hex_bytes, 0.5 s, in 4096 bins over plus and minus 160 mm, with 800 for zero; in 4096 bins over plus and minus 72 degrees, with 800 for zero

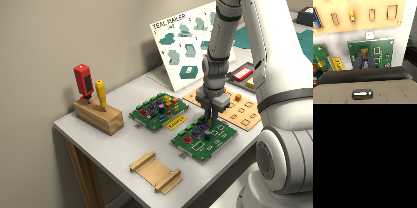R 166 684 823, 0 100 0, 70 0 -72, 15. Base. Camera 715, -2 59 81, 100 4 0

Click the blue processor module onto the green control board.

801804787800800800BA2800800800
